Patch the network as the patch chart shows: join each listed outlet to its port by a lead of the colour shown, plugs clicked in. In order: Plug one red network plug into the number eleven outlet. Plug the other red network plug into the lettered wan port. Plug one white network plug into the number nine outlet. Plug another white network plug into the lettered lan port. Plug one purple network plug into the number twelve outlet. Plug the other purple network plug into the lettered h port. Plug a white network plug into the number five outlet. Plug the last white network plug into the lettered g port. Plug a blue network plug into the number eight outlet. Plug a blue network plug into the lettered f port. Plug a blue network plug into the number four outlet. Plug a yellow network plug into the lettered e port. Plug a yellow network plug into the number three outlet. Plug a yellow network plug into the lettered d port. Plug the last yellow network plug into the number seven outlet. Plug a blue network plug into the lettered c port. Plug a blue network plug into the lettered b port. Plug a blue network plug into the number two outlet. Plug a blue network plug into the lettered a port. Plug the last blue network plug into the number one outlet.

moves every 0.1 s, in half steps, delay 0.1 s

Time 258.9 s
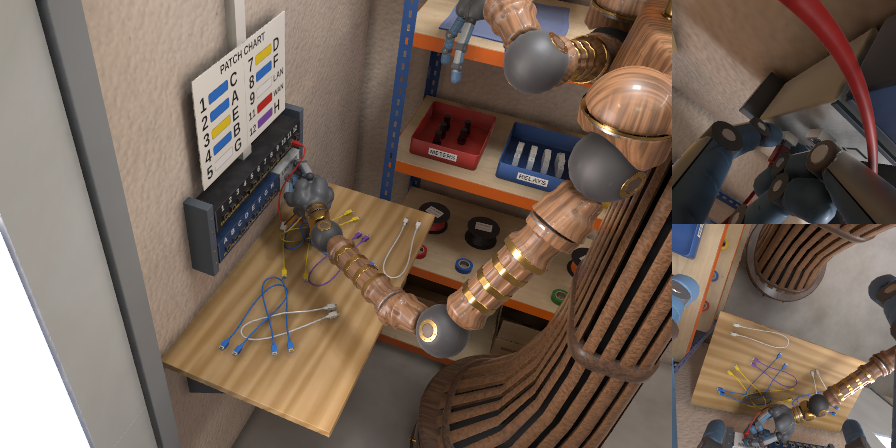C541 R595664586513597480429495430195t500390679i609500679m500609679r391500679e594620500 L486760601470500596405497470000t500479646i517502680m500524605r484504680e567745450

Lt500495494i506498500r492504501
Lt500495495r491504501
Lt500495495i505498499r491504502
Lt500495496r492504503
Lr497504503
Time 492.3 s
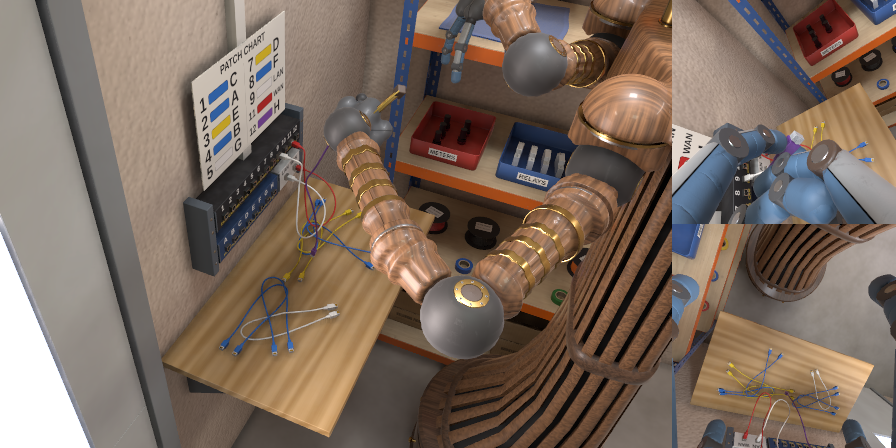C541 R595664586513597480429495430195t500390679i609500679m500609679r391500679e594621500 L524682539518550585598493483000t500479646i509500678m500525604r481501682e550654384

hold
hold
hold
hold
hold
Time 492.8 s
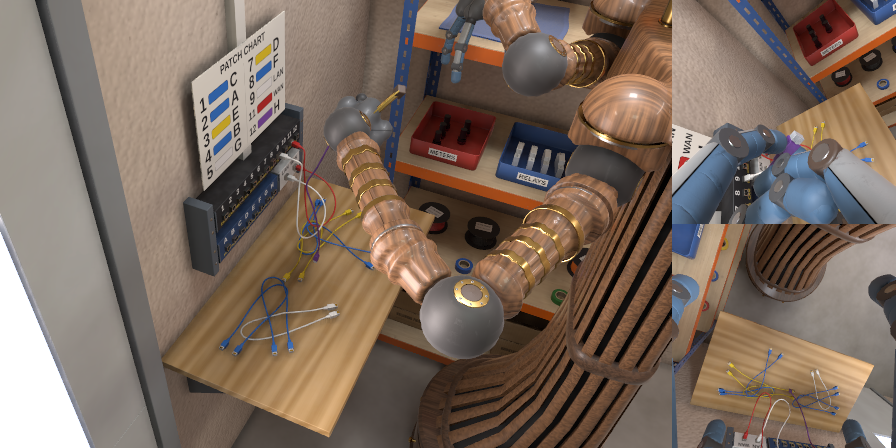C541 R595664586513597480429495430195t500390679i609500679m500609679r391500679e594621500 L524682539518550585598493483000t500479646i509500678m500525604r481501682e550654384

hold
hold
hold
hold
hold
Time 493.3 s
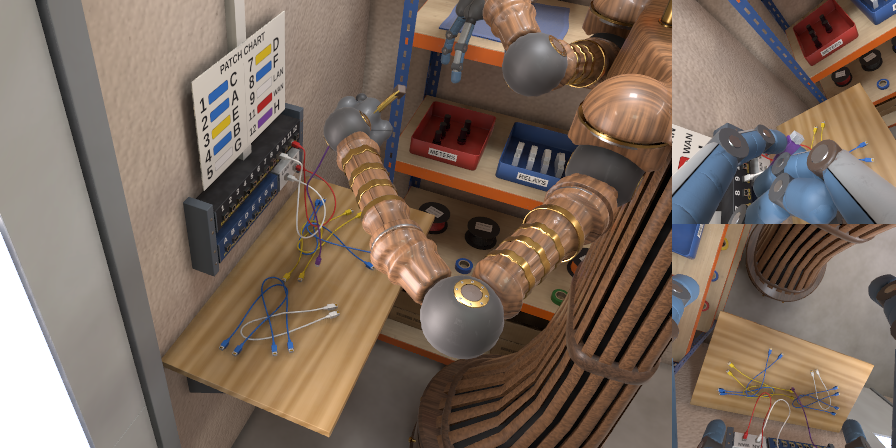C541 R595664586513597480429495430195t500390679i609500679m500609679r391500679e594621500 L524682539518550585598493483000t500479646i509500678m500525604r481501682e550654384

hold
hold
hold
hold
hold
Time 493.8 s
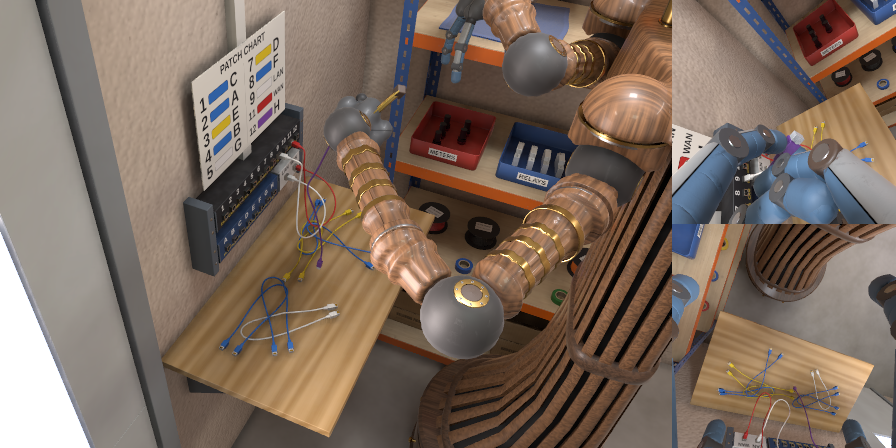C541 R595664586513597480429495430195t500390679i609500679m500609679r391500679e594621500 L524682539518550585598493483000t500479646i509500678m500525604r481501682e550654384

hold
hold
hold
hold
hold
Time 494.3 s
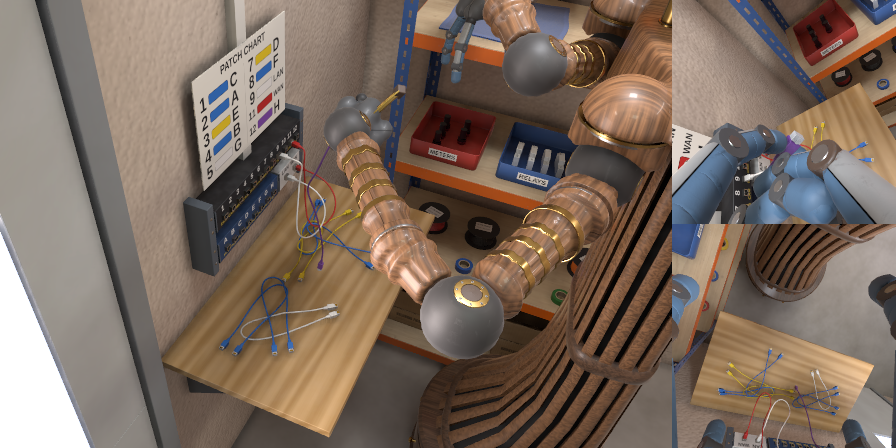C541 R595664586513597480429495430195t500390679i609500679m500609679r391500679e594621500 L524682539518550585598493483000t500479646i509500678m500525604r481501682e550654384

hold
hold
hold
hold
hold
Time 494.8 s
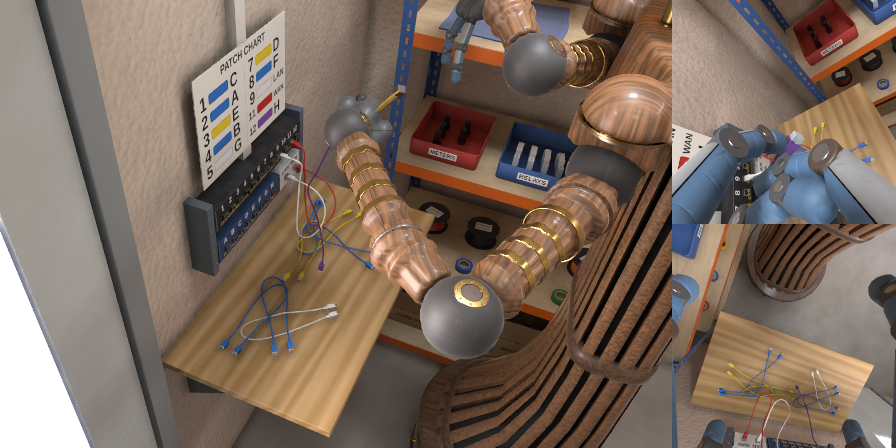C541 R595664586513597480429495430195t500390679i609500679m500609679r391500679e594621500 L524682539518550585598493483000t500479646i509500678m500525604r481501682e550654384

hold
hold
hold
hold
hold
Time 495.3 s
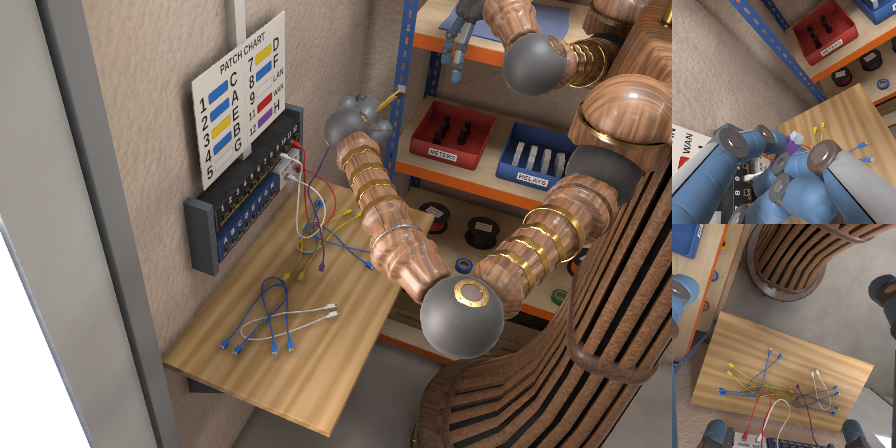C541 R595664586513597480429495430195t500390679i609500679m500609679r391500679e594621500 L524682539518550585598493483000t500479646i509500678m500525604r481501682e550654384

hold
hold
hold
hold
hold
hold
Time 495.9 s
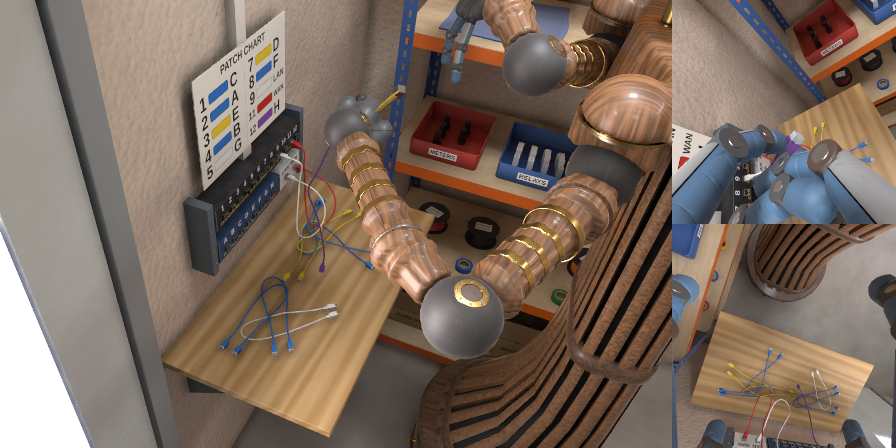C541 R595664586513597480429495430195t500390679i609500679m500609679r391500679e594621500 L524682539518550585598493483000t500479645i509500678m500524605r481501682e550654384

hold
L512500503502500502500
L523502506
L535504507504500500500
L545506510506500499500
L557508511506500501500
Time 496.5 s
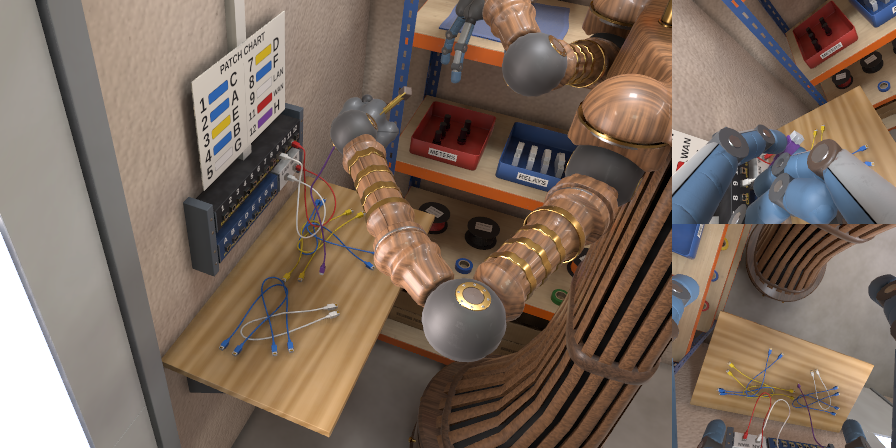C541 R594664586513597480429495430195t500390679i609500679m500609679r391500679e594621500 L527682540518549585598493483000t500479646i509500678m500525604r481501682e552656383

L563510512506500501500e513506489
L559514513506500499500e511508491
L551518512506500499500e509514493
L541528508506500499500e508518497
L529538505e506526497
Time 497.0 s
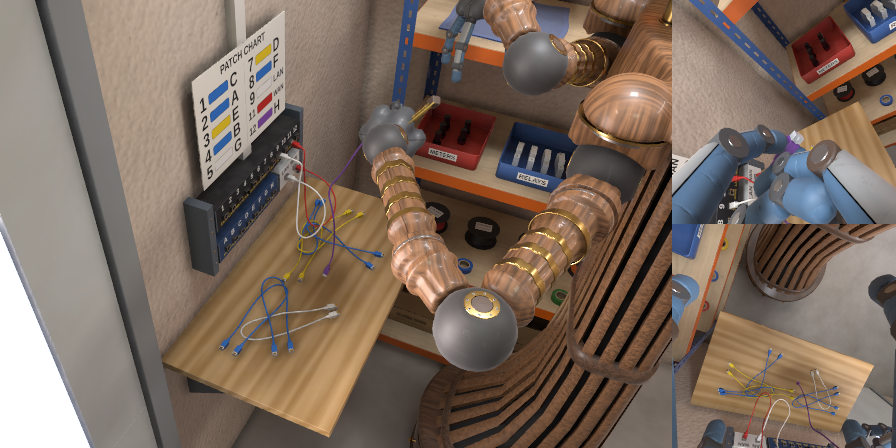C541 R595664586513597479429495430195t500390679i609500679m500609679r391500679e594621500 L543686543518543588598495483000t500479645i509500678m500524605r481501682e555657380

L512544503
L502552502
L494560503
L488564501
L484566501
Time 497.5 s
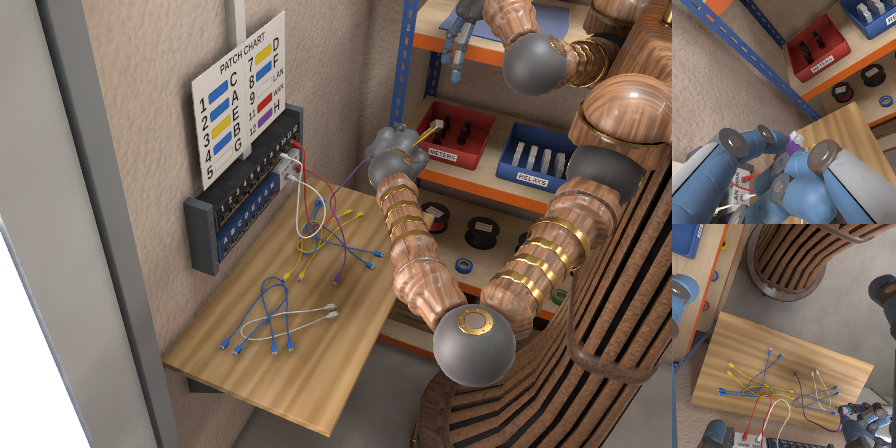C541 R595664586513597480429495430195t500390679i609500679m500609679r391500679e594621500 L546698544518541589598494483000t500479646i509500678m500525604r481501682e556666380

L482566500
L482568500e507550507
L480570500e507548507
L480570500e507550509
L478568498e509552511
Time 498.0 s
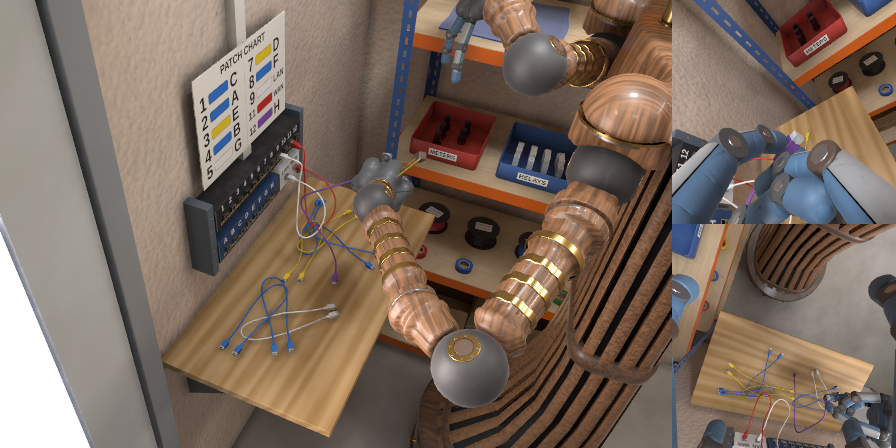C541 R595664586513597480429495430195t500390679i609500679m500609679r391500679e594621500 L539720543518541589598494482000t500479645i509500678m500524605r481501682e558681382

L476566498e511550511
L478568496e511548513
L476568496e511548515
L476566496e512548517
L474566496e512546517
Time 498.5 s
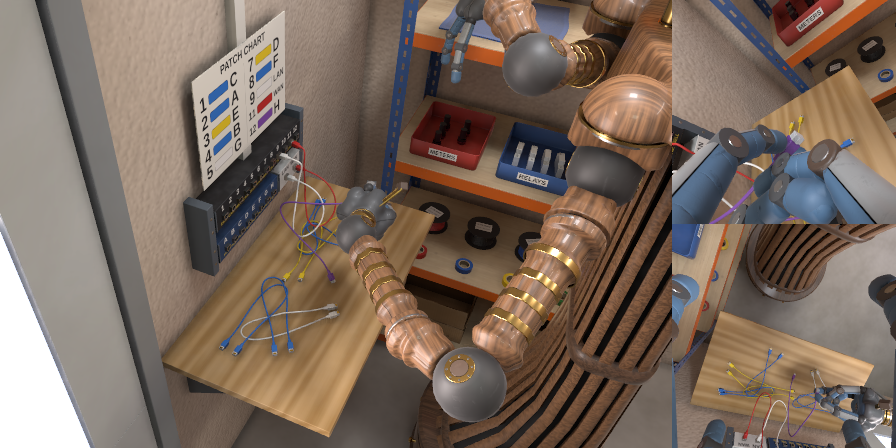C541 R595664586513597480429495430195t500390679i609500679m500609679r391500679e594621500 L533737542519541589598494482000t500479646i509500678m500525604r481501682e561696385

L476566496e510544517
L480558496e508536517
L484548497e505528516
L488534499e503520512
L492522501e501514508
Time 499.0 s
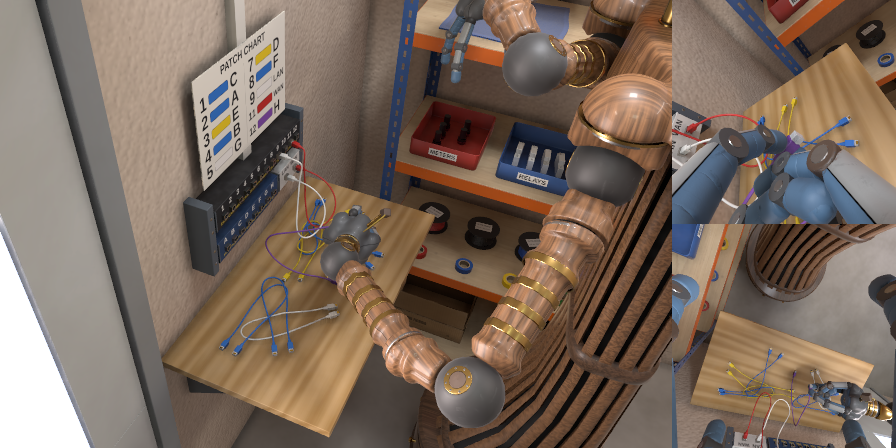C541 R594664586513597480429495430195t500390679i609500679m500609679r391500679e594621500 L525756541519541589598494482000t500479645i509500678m500524605r481501682e564708390

L498510500e498506504
Le498500502
hold
hold
L502498502
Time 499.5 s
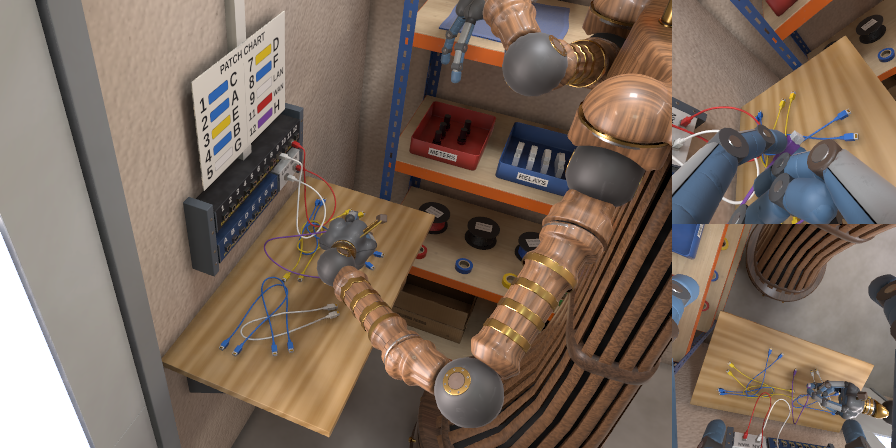C541 R595664586513597480429495430195t500390679i609500679m500609679r391500679e594621500 L524760541518542589598494483000t500479646i509500678m500525604r481501682e565709391

hold
hold
hold
hold
hold
